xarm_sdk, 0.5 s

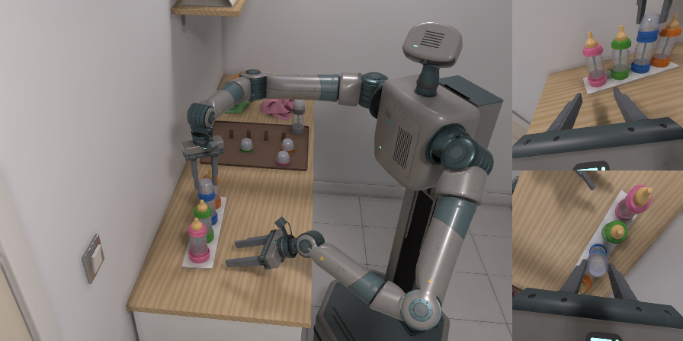R 711 -214 172, 0 0 -100, 100 -1 0, 52. L 690 29 57, 71 -56 -43, -61 -79 0, 76. Base. Camera 1009 1047 1111, -29 -77 -57, -94 35 1
right.set_servo_cartesian([711.0, -213.7, 172.2, -179.7, 0.0, 89.3])
right.set_gripper_position(343)
left.set_servo_cartesian([689.8, 28.9, 57.5, 179.8, -64.8, -37.8])
left.set_gripper_position(508)
base.move(0.0, 0.0, 0.0)

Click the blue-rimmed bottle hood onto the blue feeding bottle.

right.set_servo_cartesian([710.7, -213.2, 147.1, -179.8, 0.0, 89.2])
right.set_gripper_position(329)
left.set_servo_cartesian([688.7, 29.3, 58.4, 179.8, -64.9, -37.7])
base.move(0.1, -0.2, 0.0)
